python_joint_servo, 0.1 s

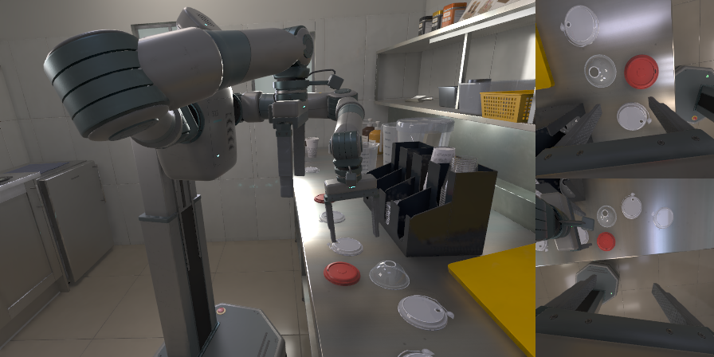R joints 112 63 -90 132 -69 98 -110, 423 -308 302, 0 0 -100, 0 -100 0, 128. L joints 91 -1 -103 91 -96 79 17, 554 -120 84, 11 3 -99, -96 -24 -11, 108. Torso joints 757. Base. Camera 543 -890 494, -28 91 -30, 96 27 -6
right.servo_j([1.954, 1.102, -1.568, 2.298, -1.211, 1.710, -1.919])
right.gripper.move(0.128)
left.servo_j([1.587, -0.014, -1.804, 1.589, -1.673, 1.373, 0.298])
left.gripper.move(0.108)
torso.move(0.757)
base.move(0.000, 0.000, 0.000)

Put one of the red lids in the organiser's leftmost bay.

right.servo_j([1.958, 1.098, -1.566, 2.297, -1.207, 1.712, -1.916])
left.servo_j([1.561, -0.133, -1.794, 1.499, -1.652, 1.377, 0.324])
torso.move(0.755)
base.move(0.000, 0.000, -0.001)
